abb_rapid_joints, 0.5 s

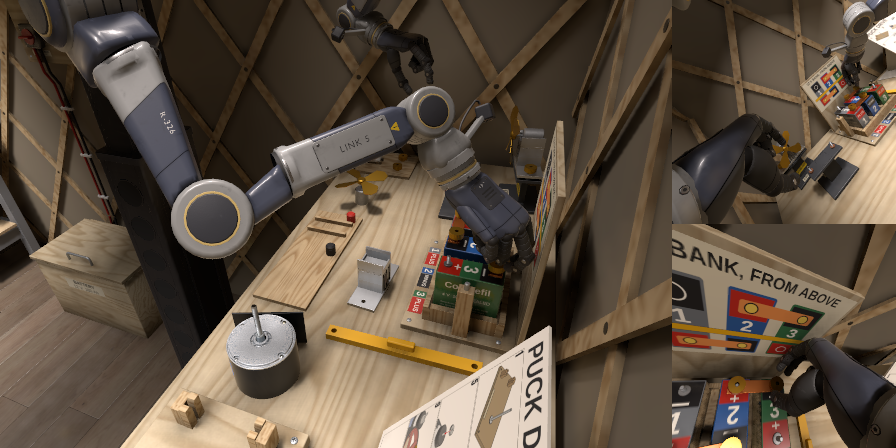R joints 15 42 -60 79 3 -79 76, 590 -65 149, 9 17 -98, 89 -45 0, 30, tips 15 24 124, 24 69 125, 6 70 125, -9 40 66, -21 39 60. L joints 20 99 131 116 -59 -116 -164, 364 346 260, 48 -21 -85, -78 35 -52, 31, tips 15 -15 125, 15 -78 125, 6 -43 74, -10 -41 66, -22 -39 59. Torso joints 710. Base. Camera 579 -625 574, -34 75 -57, 92 38 -5
T_ROB_R: MoveAbsJ [15.3,41.7,-60.2,78.9,3.5,-78.8,75.7], vmax, fine, tool0;
T_ROB_R: g_MoveTo 30.1;
T_ROB_R: Set_thumb [14.9,24.2,124.5];
T_ROB_R: Set_index [24.0,69.0,125.5];
T_ROB_R: Set_middle [6.3,69.6,125.4];
T_ROB_R: Set_ring [-9.5,39.9,66.2];
T_ROB_R: Set_little [-21.4,38.7,59.6];
T_ROB_L: MoveAbsJ [20.3,98.9,130.7,115.9,-59.2,-115.6,-163.9], vmax, fine, tool0;
T_ROB_L: g_MoveTo 30.6;
T_ROB_L: Set_thumb [15.2,-15.1,124.6];
T_ROB_L: Set_index [15.0,-78.2,125.5];
T_ROB_L: Set_middle [6.1,-43.3,74.2];
T_ROB_L: Set_ring [-9.8,-40.6,65.7];
T_ROB_L: Set_little [-21.6,-38.7,59.4];
Set_torso [710.3];
Set_base [0.0,0.0,0.0];

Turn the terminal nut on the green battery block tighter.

T_ROB_R: MoveAbsJ [14.7,40.6,-60.4,77.0,2.6,-77.3,76.6], vmax, fine, tool0;
T_ROB_R: g_MoveTo 28.3;
T_ROB_R: Set_thumb [14.9,25.2,124.5];
T_ROB_R: Set_index [23.9,68.0,125.5];
T_ROB_R: Set_middle [7.1,69.0,125.5];
T_ROB_R: Set_little [-21.1,39.1,59.3];
T_ROB_L: g_MoveTo 30.3;
T_ROB_L: Set_thumb [15.1,-14.6,124.6];
T_ROB_L: Set_index [15.0,-78.0,125.5];
T_ROB_L: Set_middle [6.1,-43.8,73.6];
T_ROB_L: Set_ring [-9.9,-40.7,64.9];
T_ROB_L: Set_little [-21.3,-38.8,58.6];
Set_base [0.1,0.0,0.0];
